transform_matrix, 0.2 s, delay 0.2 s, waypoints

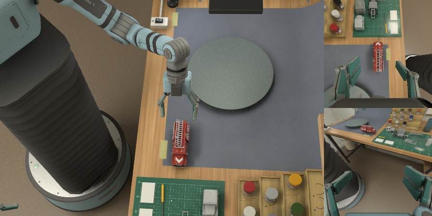R 418 -311 904, 28 76 -59, 92 -38 -5, 120. L 502 267 944, 28 -32 -91, -75 -66 0, 90. Camera 1015 -141 2210, -39 27 -88, 69 72 -9
right matrix: 0.263 0.924 0.276 0.418 0.532 -0.378 0.758 -0.311 0.805 -0.053 -0.591 0.904; gripper: 0.120
left matrix: 0.601 -0.747 0.283 0.502 -0.677 -0.664 -0.316 0.267 0.425 -0.002 -0.905 0.944; gripper: 0.090

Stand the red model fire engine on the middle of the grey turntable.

right matrix: 0.263 0.925 0.276 0.418 0.532 -0.378 0.758 -0.311 0.805 -0.052 -0.591 0.874
left matrix: 0.599 -0.748 0.285 0.502 -0.678 -0.664 -0.316 0.267 0.425 -0.004 -0.905 0.914
